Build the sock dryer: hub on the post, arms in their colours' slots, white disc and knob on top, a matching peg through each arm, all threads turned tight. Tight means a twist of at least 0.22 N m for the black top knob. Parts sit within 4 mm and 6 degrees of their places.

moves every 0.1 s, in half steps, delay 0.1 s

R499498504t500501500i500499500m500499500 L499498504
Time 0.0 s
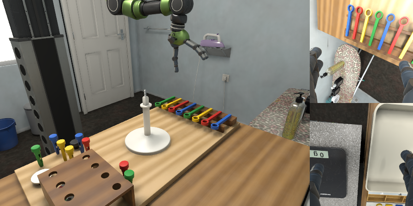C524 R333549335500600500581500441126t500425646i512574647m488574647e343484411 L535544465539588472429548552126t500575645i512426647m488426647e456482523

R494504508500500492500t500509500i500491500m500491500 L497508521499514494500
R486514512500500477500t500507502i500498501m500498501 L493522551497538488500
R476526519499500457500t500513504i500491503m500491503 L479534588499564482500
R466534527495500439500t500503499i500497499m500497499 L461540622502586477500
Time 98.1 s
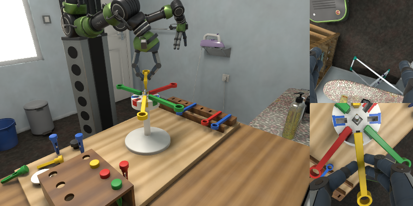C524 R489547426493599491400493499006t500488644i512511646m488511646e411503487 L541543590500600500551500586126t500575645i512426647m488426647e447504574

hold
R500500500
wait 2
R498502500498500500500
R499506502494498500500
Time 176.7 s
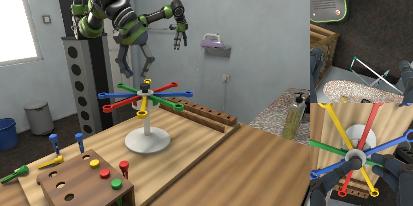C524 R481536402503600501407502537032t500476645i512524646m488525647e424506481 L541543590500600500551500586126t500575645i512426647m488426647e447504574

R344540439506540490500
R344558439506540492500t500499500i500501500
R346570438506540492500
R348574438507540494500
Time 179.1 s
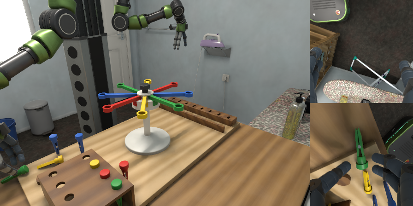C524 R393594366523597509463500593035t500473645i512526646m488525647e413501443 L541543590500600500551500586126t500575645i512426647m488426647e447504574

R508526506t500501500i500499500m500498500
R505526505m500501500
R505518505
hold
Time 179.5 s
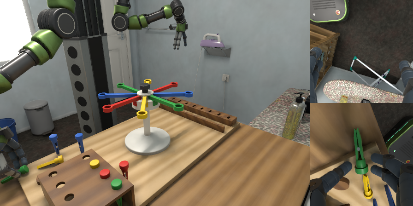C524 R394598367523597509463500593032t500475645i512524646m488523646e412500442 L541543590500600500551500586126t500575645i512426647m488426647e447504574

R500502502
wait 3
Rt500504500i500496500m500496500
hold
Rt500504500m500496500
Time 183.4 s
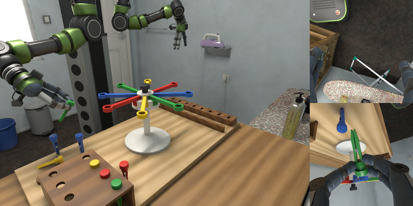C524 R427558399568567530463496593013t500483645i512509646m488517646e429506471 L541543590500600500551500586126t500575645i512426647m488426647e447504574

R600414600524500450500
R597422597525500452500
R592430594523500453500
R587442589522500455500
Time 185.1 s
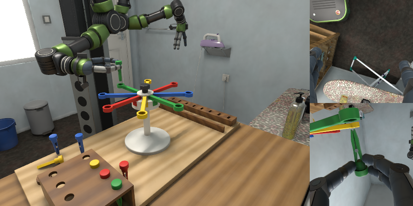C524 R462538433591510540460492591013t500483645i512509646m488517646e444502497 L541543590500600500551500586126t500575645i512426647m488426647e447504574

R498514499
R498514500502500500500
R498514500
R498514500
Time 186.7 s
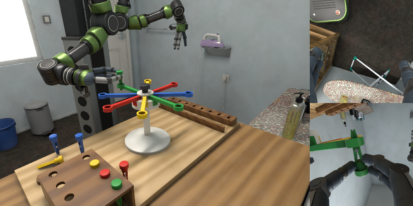C524 R462547433591509541460491591013t500483645i512509646m488517646e442503494 L541543590500600500551500586126t500575645i512426647m488426647e447504574

hold
hold
hold
hold
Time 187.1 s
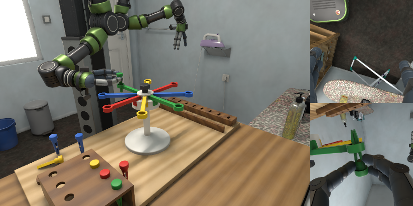C524 R462549433591509541460491591013t500483645i512509646m488517646e442503493 L541543590500600500551500586126t500575645i512426647m488426647e447504574

Rt500504499i500496498m500496499
Rt500501500i500499500m500499500
Rt500499500i500501500m500501500
Rt500498500i500502500m500502500
Rt500497500i500503500m500503500
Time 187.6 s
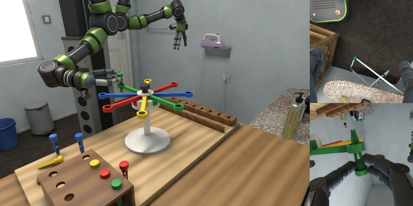C524 R462549433591510541460491591015t500482645i512510647m488518646e442503493 L541543590500600500551500586126t500575645i512426647m488426647e447504574

Rt500496500i500504500m500504500
Rt500494500i500513500m500506500
Rt500496500m500504500
hold
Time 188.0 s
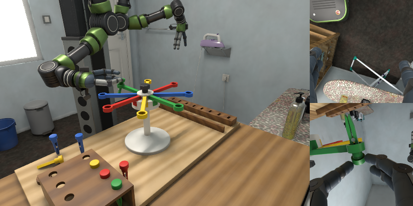C524 R462549433591510541460491591025t500477645i512516647m488522646e442503493 L541543590500600500551500586126t500575645i512426647m488426647e447504574

Rt500499500
hold
hold
hold
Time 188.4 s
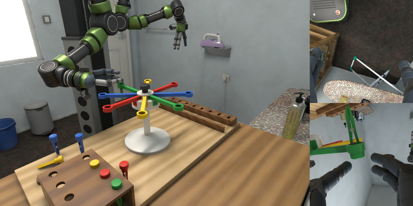C524 R462549433591510541460491591033t500475645i512524647m488524646e442503493 L541543590500600500551500586126t500575645i512426647m488426647e447504574

hold
hold
R498490500
R498480500
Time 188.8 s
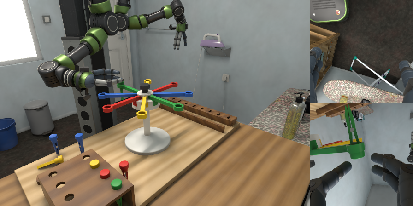C524 R462549433591510541460491591033t500475645i512524647m488524646e442503493 L541543590500600500551500586126t500575645i512426647m488426647e447504574

R500468500
R500462502
R500470502
R498482500
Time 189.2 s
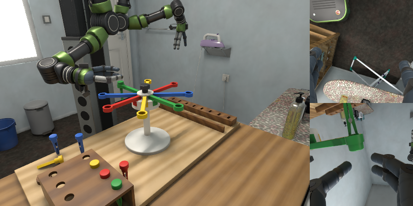C524 R462545433591510540460491591033t500475645i512524647m488524646e442502495 L541543590500600500551500586126t500575645i512426647m488426647e447504574

hold
hold
hold
hold
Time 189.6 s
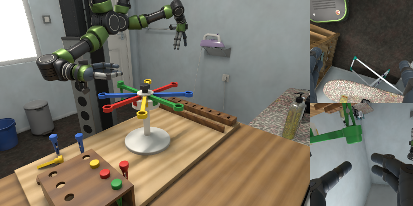C524 R462543433591510541460491591033t500475645i512524647m488524646e443502495 L541543590500600500551500586126t500575645i512426647m488426647e447504574

R481478484488500511500
R460464465473498525500
R426478436450492548500
R400512414434486566500
R383546398425478579500
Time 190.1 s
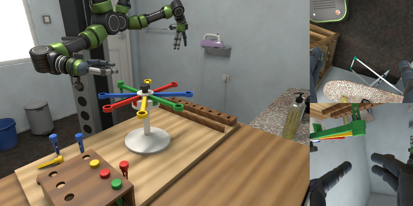C524 R457540428588525540460497592033t500475645i512524647m488524646e443503494 L541543590500600500551500586126t500575645i512426647m488426647e447504574

R379566393426472583500
R381576392429468584500
R385580397435464585500
R393582404443464583500
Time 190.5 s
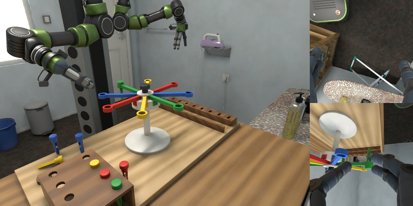C524 R438550411561573529445512583033t500475645i512524647m488524646e437505484 L541543590500600500551500586126t500575645i512426647m488426647e447504574

R401582414450464579500
R415584425460468570500
R428586438468472560500
R449586455478480543500
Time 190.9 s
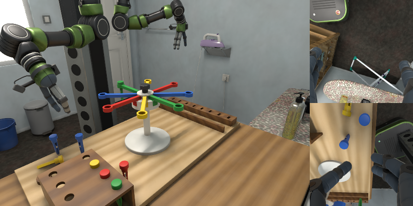C524 R420564396519597512426506567033t500475645i512524647m488524646e433506479 L541543590500600500551500586126t500575645i512426647m488426647e447504574

R468580473485486529500
R484556487
R493530496
hold
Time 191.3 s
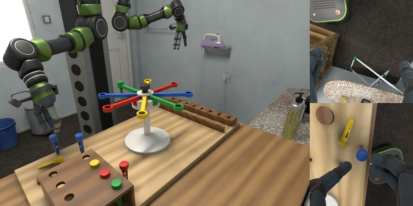C524 R413577390498600503419497559033t500475645i512524647m488524646e432506477 L541543590500600500551500586126t500575645i512426647m488426647e447504574

hold
hold
R498518500
R498536500
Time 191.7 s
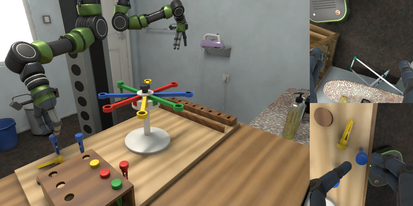C524 R413579390497600502419497559033t500475645i512524647m488524646e432506477 L541543590500600500551500586126t500575645i512426647m488426647e447504574

R498536500
hold
hold
hold
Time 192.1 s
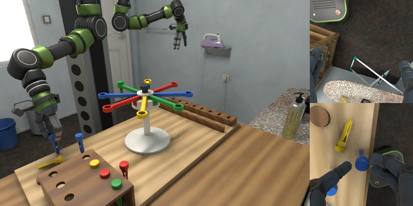C524 R412583389498600502419497559033t500475645i512524647m488524646e431506476 L541543590500600500551500586126t500575645i512426647m488426647e447504574

hold
Rt500504500i500496500m500496500
Rt500511500i500488500m500489500
Rt500511500m500489500
Rt500503499i500497499m500498499
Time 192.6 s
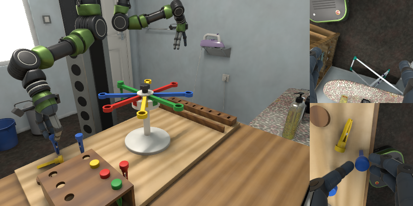C524 R413584390498600502419497559020t500481645i512518647m488519647e431506476 L541543590500600500551500586126t500575645i512426647m488426647e447504574

Rt500506497i500496497m500496498
Rt500510495i500493496m500493497
R498494500
R500462502t500508497i500493498
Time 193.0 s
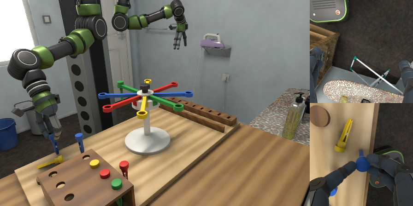C524 R413584390498600502419497559016t500483644i512517646m488517646e431506476 L541543590500600500551500586126t500575645i512426647m488426647e447504574

R504424501
R517382502500498500500
R530354505500494500500
R554342509500490500500
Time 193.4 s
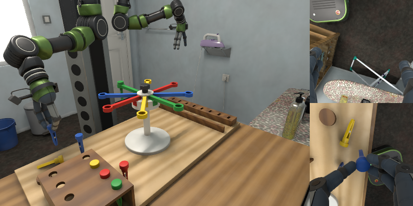C524 R414571389497600502419497559016t500484644i512517646m488517646e432506478 L541543590500600500551500586126t500575645i512426647m488426647e447504574

R574344514500488500500
R600356518502484500500
R618372519502482500500
R635390521502478500500
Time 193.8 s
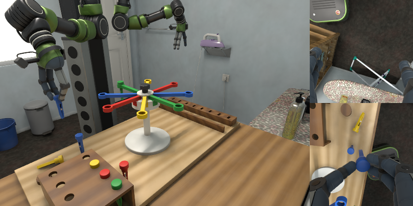C524 R426547391497600501415496553016t500484644i512517646m488517646e432506482 L541543590500600500551500586126t500575645i512426647m488426647e447504574

R649408524501476498500
R659424525501474498500
R666438526501474498500
R670450527501472498500
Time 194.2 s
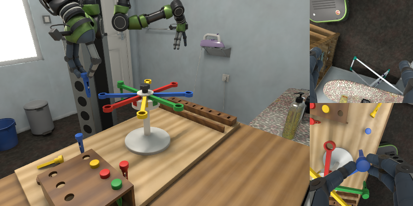C524 R450532395496600502409496541016t500484644i512517646m488517646e429506482 L541543590500600500551500586126t500575645i512426647m488426647e447504574

R672458526501472498500
R674464527501472498500
R672466526500472498500
R670472527499474496500
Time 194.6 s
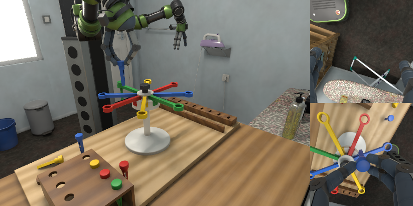C524 R477525399496600501404496527016t500484644i512517646m488517646e428506474 L541543590500600500551500586126t500575645i512426647m488426647e447504574

R668478525501474496500
R664486526501474498500
R657498524501474498500
R646518522500476498500
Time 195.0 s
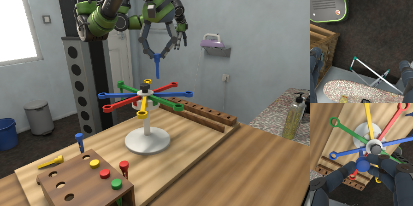C524 R504522403496600501401496513016t500484644i512517646m488517646e436506463 L541543590500600500551500586126t500575645i512426647m488426647e447504574

R629538520500480498500
R595558517500484498500
R563568511
R531556507
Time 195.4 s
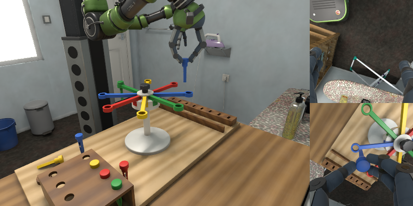C524 R523528406496600501400496502016t500484644i512517646m488517646e446504457 L541543590500600500551500586126t500575645i512426647m488426647e447504574

hold
hold
hold
hold
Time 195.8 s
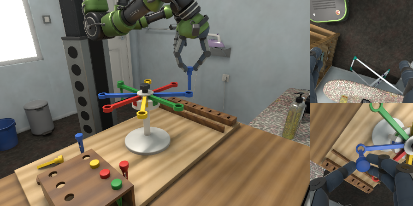C524 R526534406496600500400496501016t500484644i512517646m488517646e446504458 L541543590500600500551500586126t500575645i512426647m488426647e447504574

hold
R500518502501500504500
R500538502500500508500
R500554502
R498560500
